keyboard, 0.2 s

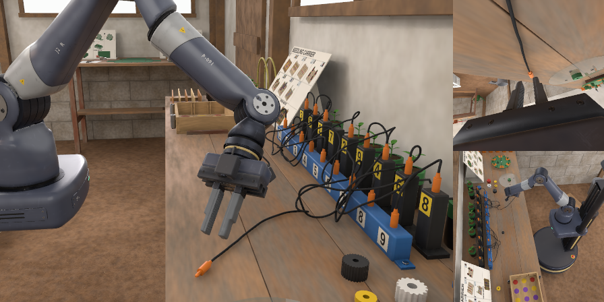R -16 322 619, -32 73 -61, 89 0 -46, 21. Base. Camera 373, 0 30 96, 100 0 0

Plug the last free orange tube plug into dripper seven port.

> a3 f2 s1 k1
